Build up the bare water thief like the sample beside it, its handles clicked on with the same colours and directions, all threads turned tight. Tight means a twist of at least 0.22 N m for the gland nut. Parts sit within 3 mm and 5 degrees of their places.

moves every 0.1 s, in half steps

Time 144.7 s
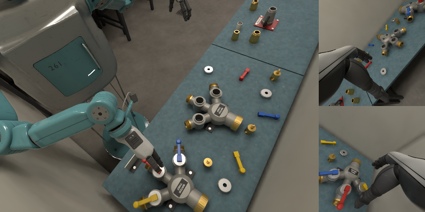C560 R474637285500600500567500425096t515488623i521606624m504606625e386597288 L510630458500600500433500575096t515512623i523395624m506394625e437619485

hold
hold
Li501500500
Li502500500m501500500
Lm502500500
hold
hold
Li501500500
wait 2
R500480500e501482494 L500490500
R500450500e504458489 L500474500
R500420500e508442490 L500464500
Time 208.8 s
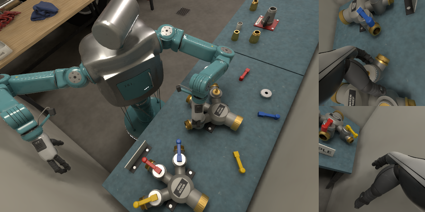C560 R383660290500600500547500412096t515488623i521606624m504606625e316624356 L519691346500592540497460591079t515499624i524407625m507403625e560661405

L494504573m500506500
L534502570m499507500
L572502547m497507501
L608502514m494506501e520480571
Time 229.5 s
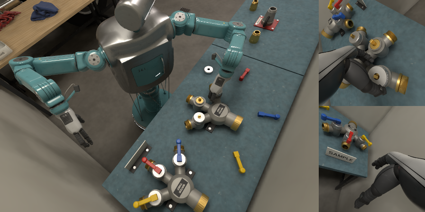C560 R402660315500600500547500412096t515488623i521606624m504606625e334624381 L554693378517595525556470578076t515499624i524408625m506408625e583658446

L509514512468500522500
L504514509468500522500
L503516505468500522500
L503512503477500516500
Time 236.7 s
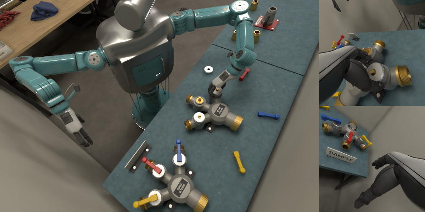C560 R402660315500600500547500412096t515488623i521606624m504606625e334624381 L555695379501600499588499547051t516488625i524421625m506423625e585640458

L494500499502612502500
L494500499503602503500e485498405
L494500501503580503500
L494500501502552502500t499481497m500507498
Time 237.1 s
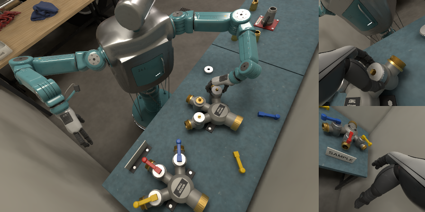C560 R402660315500600500547500412096t515488623i521606624m504606625e334624381 L555695380500600499597500474051t517488625i524421625m506423625e583640440

L494500499502526500500
hold
hold
L494492501497500488500t499488499i500505500m500504499
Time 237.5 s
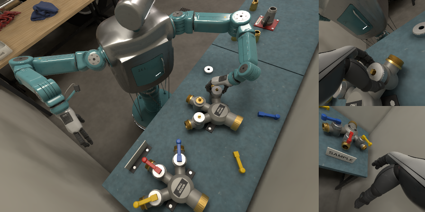C560 R402660315500600500547500412096t515488623i521606624m504606625e334624381 L555695380501600499595498468051t517488625i524421625m506423625e582640438

L490486502492500473500t500498500i500501500m500501500
L490482502488500466500t500501500i500499500m500499500
L492482502488500464500t500501500i500499500m500499500
L496484501488500464500t500501500i500498500m500498500e497466505
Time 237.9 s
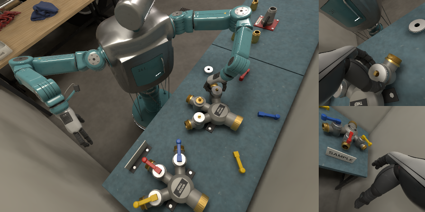C560 R401660315500600500547500412096t515488623i521606624m504606625e333624381 L554692380526596490591472469054t517489625i524419626m506421625e582635440

L505490505490498465500t500503500i500497500m500497500e497470507
L528494533495486479500t499507500i500493500m500491500
L554498557498472492500t499510499i499489499m500487499
L575502549502464498500t499507500i499489500m501490499
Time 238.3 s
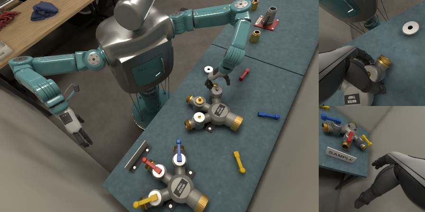C560 R401660315500600500547500412096t515488623i521606624m504606625e333624381 L559690385539591490589460479072t517496625i524411626m506406625e584632448

L577506515502464500500t499503500i500495500
L563506471502464500500i500501500m500502500
L545504436500464500500m497505501
L515504413498460498500i500501500m494507502e488492429
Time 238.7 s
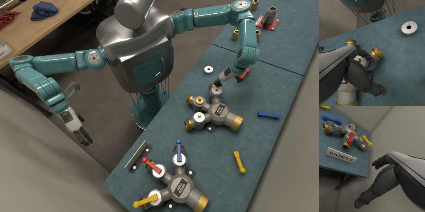C560 R402659316500600500547500412096t515488623i521606624m504606625e334624381 L573691386540592503592460497079t516499625i525411626m521399623e584634449

L485502397493456497500m486511503e483484426
L498504492504496499500t500502500i499493500m484509502 B500500500
Lm483507501
Li500490499m485505500
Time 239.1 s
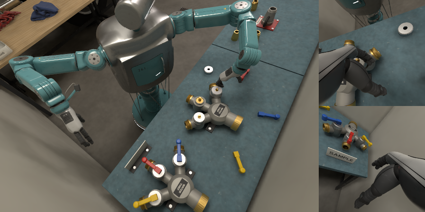C560 R402660316500600500547500412096t515488623i521606624m504606625e334624381 L573691387539592503592461493075t515500625i524410626m512411625e584634449

Lm489499500
Lm490492500
L494504491m490487500
L495502495m492482500
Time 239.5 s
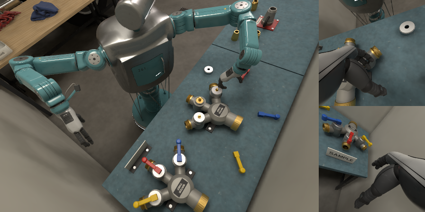C560 R402660315500600500547500412096t515488623i521606624m504606625e334624381 L574691386540592504592460496072t515501625i524406625m503422625e584634449

L495502497m492479500
L495502497m493476499
L493502497m495474499
L493500497m496473498
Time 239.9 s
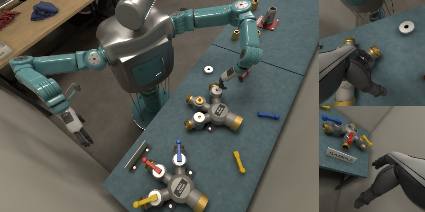C560 R402660315500600500547500412096t515488623i521606624m504606625e334624381 L575690386540591504591460497075t515501625i524406625m500416626e584634450

L493500497m497472497
L493500497500500502500m499472496
L491500498m500472495
L489500498m500473495
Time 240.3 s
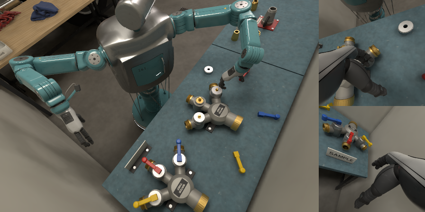C560 R402660315500600500547500412096t515488623i521606624m504606625e334624381 L576690386541591504591460498078t515501625i524406625m502409626e584634450

L488504501498500502500m503490498
L485508505494500501500t500495500i500503500m503501499
L475512516492500502500t500489501i500506501m501507500
L450512534t500483501i499509501m500508500
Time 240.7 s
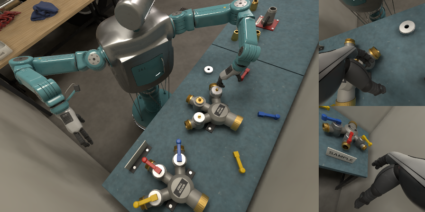C560 R402660315500600500547500412096t515488623i521606624m504606625e334624381 L573691389540592499592460499066t515494625i524410626m507415625e584635454

L427510539t500502499i500499500m500494500
L411504516m500489500
L415500478t500510499m500492500e497488458
L432500435m500498500e487478415
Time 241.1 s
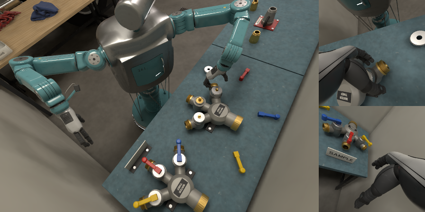C560 R402660315500600500547500412096t515488623i521606624m504606625e334624381 L556692389540592500592460499075t515498624i524408626m507407625e584635453

L457502420499500506500
L488508445498500519500
L510516481499500533500
L516516498501500539500
